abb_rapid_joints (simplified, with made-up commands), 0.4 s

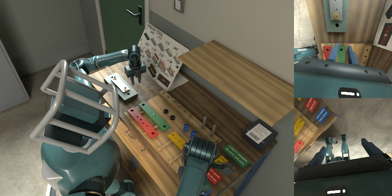R joints 140 43 -109 105 -51 98 -121, 375 -182 336, 0 0 -100, 0 -100 0, 110. L joints 107 107 -92 112 -94 105 -69, 277 539 161, 2 8 -100, 96 27 4, 29. Torso joints 335. Base. Camera 194 -481 1055, 10 70 -71, 99 -14 0
T_ROB_R: MoveAbsJ [140.5,42.8,-108.7,104.9,-51.1,97.9,-121.3], v10, fine, tool0;
T_ROB_R: g_MoveTo 110.0;
T_ROB_L: MoveAbsJ [106.6,106.6,-91.6,112.3,-93.8,104.5,-69.3], v10, fine, tool0;
T_ROB_L: g_MoveTo 28.7;
Set_torso [334.8];
Set_base [0.0,0.0,0.0];

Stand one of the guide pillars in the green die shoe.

T_ROB_R: MoveAbsJ [140.5,42.8,-108.7,104.8,-51.1,97.9,-121.3], v10, fine, tool0;
T_ROB_L: MoveAbsJ [103.8,94.1,-91.9,116.4,-94.7,102.0,-63.8], v300, fine, tool0;
Set_base [-0.1,0.2,0.0];
